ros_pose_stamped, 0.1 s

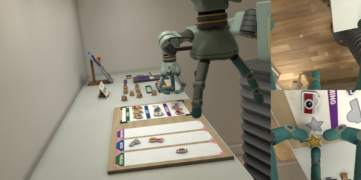R 288 -494 881, 0 0 -100, 52 -85 0, 31, tips 0 -24 132, 19 11 132, -21 12 132. L 530 273 1057, 0 0 -100, 0 -100 0, 142, tips 0 82 147, 71 -41 147, -71 -41 147. Base. Camera 893 867 1251, -29 -93 -22, -94 32 -11
right_pose: {position: {x: 0.2880, y: -0.4944, z: 0.8815}, orientation: {x: -0.962, y: -0.272, z: 0.000, w: 0.000}}
right_gripper: {position: 0.0310}
right_thumb: {thumb_x: 0.0000, thumb_y: -0.0239, thumb_z: 0.1318}
right_index: {index_x: 0.0195, index_y: 0.0107, index_z: 0.1319}
right_middle: {middle_x: -0.0211, middle_y: 0.0119, middle_z: 0.1322}
left_pose: {position: {x: 0.5302, y: 0.2733, z: 1.0572}, orientation: {x: -1.000, y: 0.000, z: 0.001, w: 0.000}}
left_gripper: {position: 0.1421}
left_thumb: {thumb_x: 0.0000, thumb_y: 0.0820, thumb_z: 0.1466}
left_index: {index_x: 0.0711, index_y: -0.0411, index_z: 0.1465}
left_middle: {middle_x: -0.0711, middle_y: -0.0411, middle_z: 0.1465}
base: {forward: 0.0000, left: 0.0000, turn_left: 0.000}

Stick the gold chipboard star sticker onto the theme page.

right_pose: {position: {x: 0.2885, y: -0.4938, z: 0.8498}, orientation: {x: -0.962, y: -0.272, z: 0.000, w: 0.000}}
right_gripper: {position: 0.0160}
right_thumb: {thumb_x: 0.0000, thumb_y: -0.0212, thumb_z: 0.1308}
right_index: {index_x: 0.0147, index_y: 0.0090, index_z: 0.1297}
right_middle: {middle_x: -0.0155, middle_y: 0.0092, middle_z: 0.1295}
left_pose: {position: {x: 0.5304, y: 0.2731, z: 1.0571}, orientation: {x: -1.000, y: 0.000, z: 0.001, w: -0.001}}
